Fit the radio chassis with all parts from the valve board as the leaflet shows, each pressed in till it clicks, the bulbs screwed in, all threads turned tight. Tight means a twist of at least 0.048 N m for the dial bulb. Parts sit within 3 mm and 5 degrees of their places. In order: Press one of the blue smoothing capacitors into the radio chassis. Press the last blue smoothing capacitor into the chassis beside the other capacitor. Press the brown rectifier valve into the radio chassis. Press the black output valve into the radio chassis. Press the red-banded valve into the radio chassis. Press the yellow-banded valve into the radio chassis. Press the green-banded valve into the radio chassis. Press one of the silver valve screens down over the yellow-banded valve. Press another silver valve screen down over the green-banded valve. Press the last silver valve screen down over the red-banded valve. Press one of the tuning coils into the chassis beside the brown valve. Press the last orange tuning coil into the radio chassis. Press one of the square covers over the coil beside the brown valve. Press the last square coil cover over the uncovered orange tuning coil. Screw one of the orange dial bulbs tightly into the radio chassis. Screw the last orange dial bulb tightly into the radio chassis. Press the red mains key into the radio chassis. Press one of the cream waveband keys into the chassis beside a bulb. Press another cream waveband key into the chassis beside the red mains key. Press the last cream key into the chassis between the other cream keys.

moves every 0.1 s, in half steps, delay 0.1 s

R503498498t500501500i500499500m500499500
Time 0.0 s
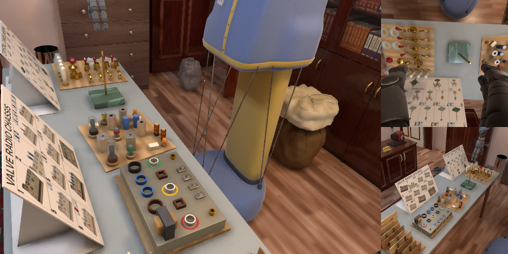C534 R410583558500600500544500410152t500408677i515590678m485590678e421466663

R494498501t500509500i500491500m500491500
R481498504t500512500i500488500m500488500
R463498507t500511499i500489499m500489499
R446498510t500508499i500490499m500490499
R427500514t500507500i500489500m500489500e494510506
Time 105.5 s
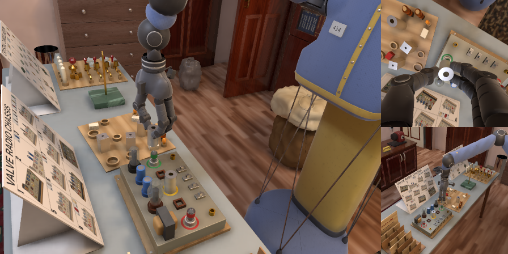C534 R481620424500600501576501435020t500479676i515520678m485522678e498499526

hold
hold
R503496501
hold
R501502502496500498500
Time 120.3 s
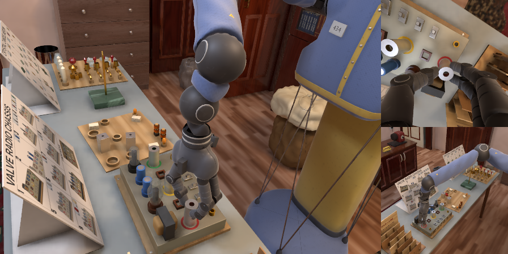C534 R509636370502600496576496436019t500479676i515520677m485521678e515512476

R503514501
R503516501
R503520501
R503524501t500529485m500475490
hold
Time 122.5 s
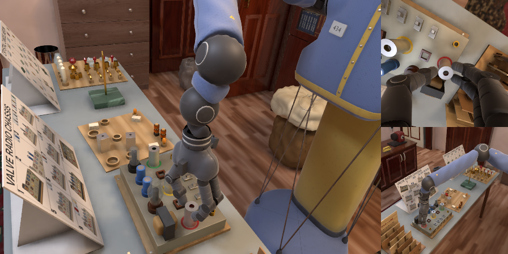C534 R509637370502600496577496436028t500474675i515524677m485525678e516512476

R501474502t500498501i500502501m500501500
R500462512501496502500
R497456527501490502500
R491464556500480500500
R480478585502470499500e470466568
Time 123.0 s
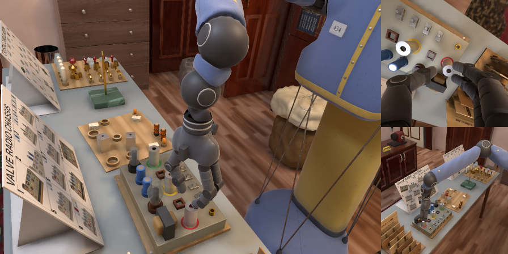C534 R507627377501600496582497442031t500472676i515526678m485527678e513504484

R475490604502462499500e467466579
R472494615502458499500e466466589
R473498617502458499500
R472500620503456501500
R474502619503456501500e477474589
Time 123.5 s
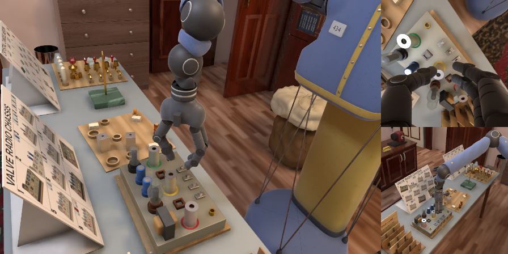C534 R500627408501600498598498479032t500472676i515526678m485527678e504494510

R474504616503458501500e482474586
R473506617503458501500e485478587
R471506618503458501500e487482590
R473510617503456501500e490484591
R474514616503458501500e490492591
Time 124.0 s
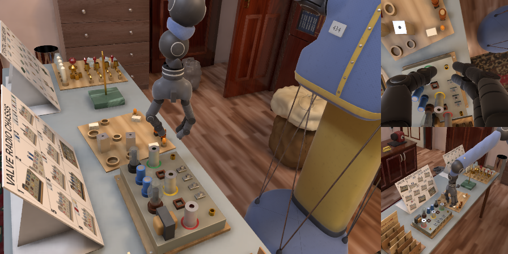C534 R492629441501600499598500520032t500472676i515526678m485527678e501487536

R476518608501462502500e479528600
R479520593501466502500e469564607
R482526577502472499500e470582593
R486530556503478501500e480564562
R494528533503486501500
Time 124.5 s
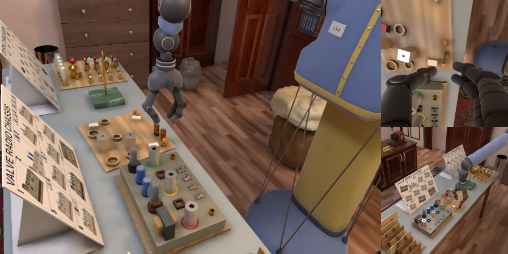C534 R486637466500600499587500549032t500472676i515526678m485527678e495500562

R501522513501494502500
R503512505
hold
hold
hold
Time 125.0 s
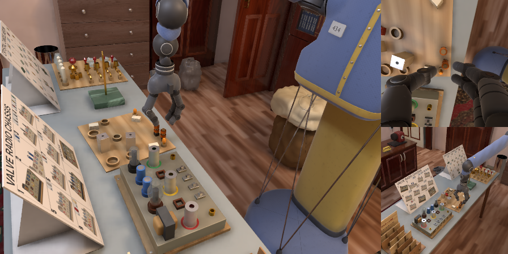C534 R486640468500600500586500551032t500472676i515526678m485527678e495502564

R502512499500498500500t500503500i500495500m500496500
R502526499501496502500t500504500m500495500
R503532498
R503532498500500500500i500497499m500498499
R502526499t500508498i500493498m500494498
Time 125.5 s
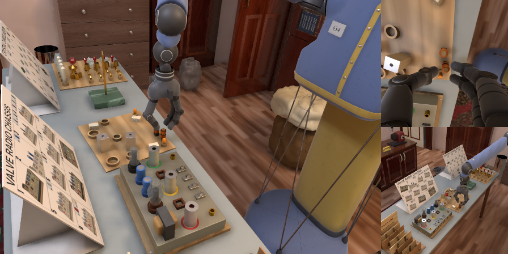C534 R486647468499600500585500552023t500476676i515522678m485522678e493507562

R502518499t500501500i500498500m500498500
R504510500t500505498i500496499m500495499
R504504500t500497501i500504501m500503501
R502500499
hold
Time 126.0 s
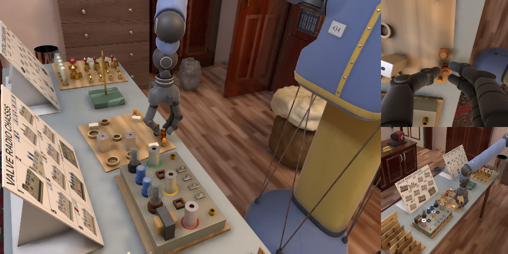C534 R486650468499600500585500552017t500479675i515519677m485519677e493509561

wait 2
Rt500504500i500495500m500496500
hold
Ri500495500m500496500
Rt500504500i500495500m500496500
Ri500495500m500496500
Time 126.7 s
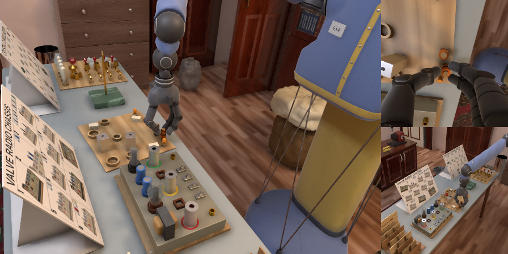C534 R485650468499600500585500552014t500481676i515517678m485518678e493509561

Rt500499500i500495500m500499500
Rt500502499i500498499m500498499
Rt500509496i500495497m500494497
Rt500512496i500494497m500492497
hold
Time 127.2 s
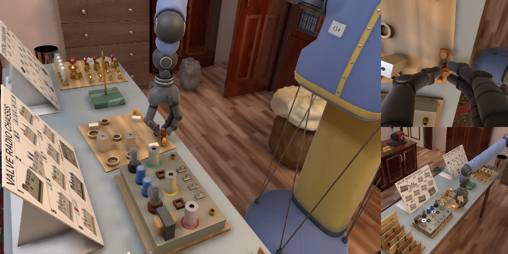C534 R485650468499600500585500552009t500483676i515513677m485516677e493509561

R503490501i500494498
R503478501m500492497e503486501
R502462496t500509496i500493497m500491497
R506446490
R508436474500496500500t500510496i500492497m500490497
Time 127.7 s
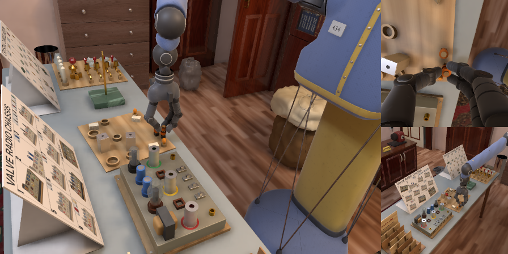C534 R486645468499600500585501552008t500484676i515513677m485516678e494504562

R512430449500494500500
R519434420502492499500t500511495i500492497m500489496e511462431
R521444400502490499500t500512495i500491497
R525454387500488500500t500513494m500488495
R526460384500488500500
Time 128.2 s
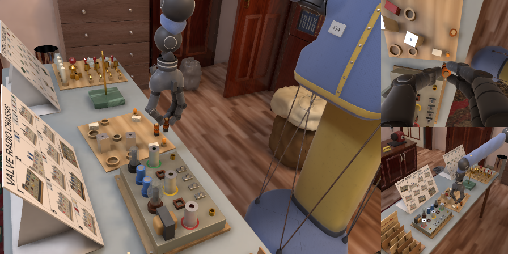C534 R489628448500600500581500558008t500484676i515513677m485516678e497495543

R527468386500488500500i500491496e519488392
R527472383500488500500t500513495
R527476383498488501500
R528482380498486501500
R528488380498486501500e537508387
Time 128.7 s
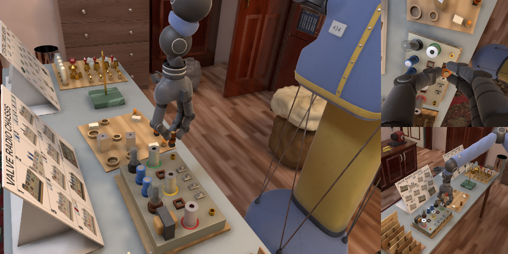C534 R496621416500600500574500568007t500484676i515512677m485516678e503493513

R528496380498488501500e542512384
R527508386498488501500
R524526401498490501500
R516542431498492501500
R510552462
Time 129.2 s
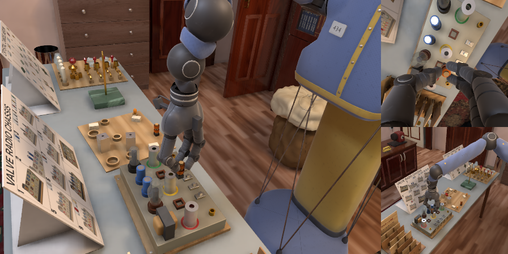C534 R502624385501600501565499576007t500484676i515512677m485516678e514499486

R504550486
R502538499
R501520502
R503506501
hold
